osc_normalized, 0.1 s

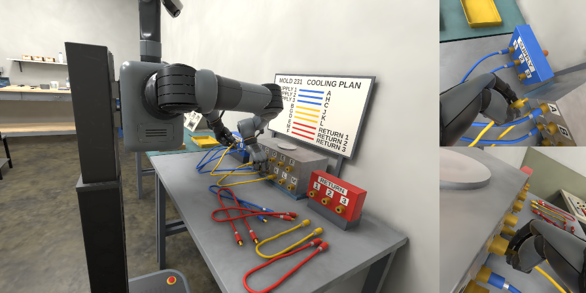R 543 32 876, 21 11 -97, 3 -99 -11, 10, tips 16 35 122, 25 61 125, 6 62 124, -14 43 56. L 482 212 961, 58 -60 -55, -12 -73 68, 8, tips 17 -33 124, 25 -60 125, 6 -56 125, -14 -43 57. Base. Camera -32 -742 1279, 40 87 -30, 92 -39 8

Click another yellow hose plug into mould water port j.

[0.014, 0.001, -0.001, 0.015, 0.002, 0.000, 1.00, 0.000, 0.000, 0.000, 0.000, 0.000, 0.000, 0.000, 0.000, 0.000, 0.000, 0.000, 0.000, 0.000, 0.000, 0.000, 0.000, 0.000, 0.000, 1.00, 0.000, 0.000, 0.000, 0.000, 0.000, 0.000, 0.000, 0.000, 0.000, 0.000, 0.000, 0.000, -0.001, 0.000, -0.001]
